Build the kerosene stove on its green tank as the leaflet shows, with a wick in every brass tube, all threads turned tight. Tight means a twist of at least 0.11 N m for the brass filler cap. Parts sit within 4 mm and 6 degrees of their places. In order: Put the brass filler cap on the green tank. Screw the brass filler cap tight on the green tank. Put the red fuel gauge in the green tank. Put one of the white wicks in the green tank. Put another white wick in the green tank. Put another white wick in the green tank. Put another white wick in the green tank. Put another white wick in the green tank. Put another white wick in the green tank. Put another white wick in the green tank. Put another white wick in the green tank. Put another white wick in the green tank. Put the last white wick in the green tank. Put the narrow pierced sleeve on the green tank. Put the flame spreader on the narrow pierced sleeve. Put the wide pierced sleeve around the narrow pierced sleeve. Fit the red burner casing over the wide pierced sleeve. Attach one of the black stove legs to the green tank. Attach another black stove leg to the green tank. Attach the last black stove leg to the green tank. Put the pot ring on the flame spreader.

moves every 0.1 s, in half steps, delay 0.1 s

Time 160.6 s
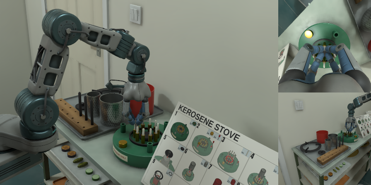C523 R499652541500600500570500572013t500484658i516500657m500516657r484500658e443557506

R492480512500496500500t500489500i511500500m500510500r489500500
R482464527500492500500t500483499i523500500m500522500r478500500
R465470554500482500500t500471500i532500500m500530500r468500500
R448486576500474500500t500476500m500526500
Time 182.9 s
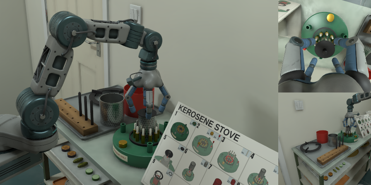C523 R510640541500600500493500600104t500438658i562500658m500561658r438500658e448558507

Ri510500499m500511499r489500499
hold
hold
hold
R500498500
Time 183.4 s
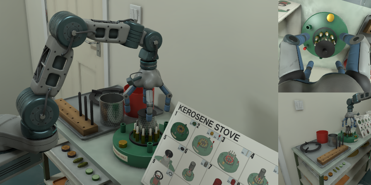C523 R510639541500600500493500600125t500428658i572500657m500572657r428500657e448558507

R500494500
R500482500
R500474500
R500480500
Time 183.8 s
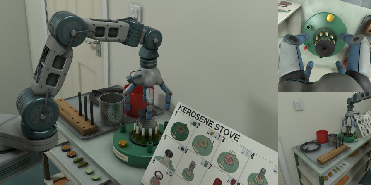C523 R510636541500600500493500600125t500428658i572500657m500572657r427500657e447558507

hold
hold
hold
R486502522
R471504543
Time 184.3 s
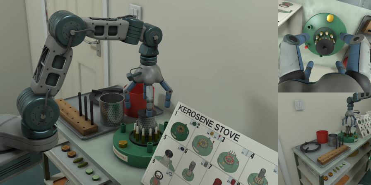C523 R510635541500600500493500600125t500428658i572500657m500572657r427500657e447558507

R456506567
R447508580
R441510590
R439510594
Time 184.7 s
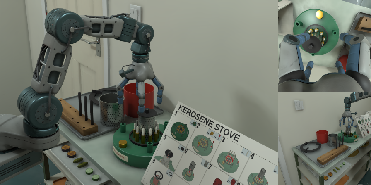C523 R500637556500600500493500600125t500428658i572500657m500572657r427500657e443557514

R439508594
R440508592
R439508594e496508546
R439510594
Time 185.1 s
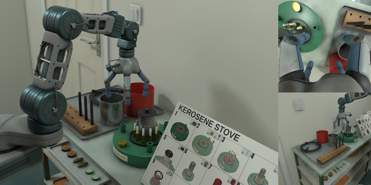C523 R488639573500600500494500600125t500428658i572500657m500572657r427500657e441556521

R442510589
R448514583
R462526559
R479534532
